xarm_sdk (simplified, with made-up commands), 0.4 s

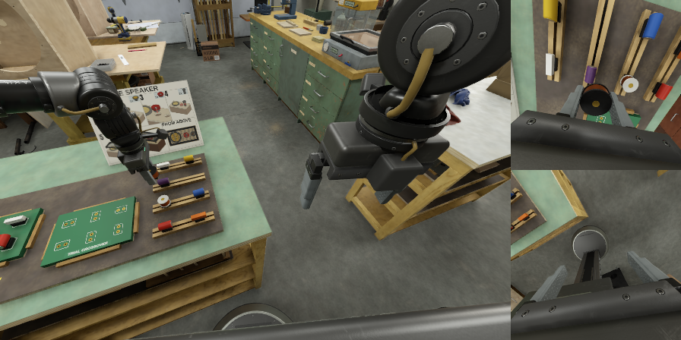R 277 -153 344, 0 0 -100, 0 -100 0, 110. L 554 303 110, 1 -1 -100, -96 -26 0, 46. Base. Camera 129 -6 584, 66 -5 -75, -8 -100 0
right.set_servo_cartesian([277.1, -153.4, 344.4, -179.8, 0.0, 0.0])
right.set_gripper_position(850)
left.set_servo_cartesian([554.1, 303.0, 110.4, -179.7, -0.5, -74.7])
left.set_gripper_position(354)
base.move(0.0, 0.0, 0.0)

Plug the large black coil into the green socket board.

right.set_servo_cartesian([277.0, -153.9, 344.4, -179.8, 0.0, -0.1])
left.set_servo_cartesian([510.7, 399.4, 110.9, -179.8, -0.3, -74.6])
left.set_gripper_position(277)
base.move(-0.1, 0.0, 0.0)
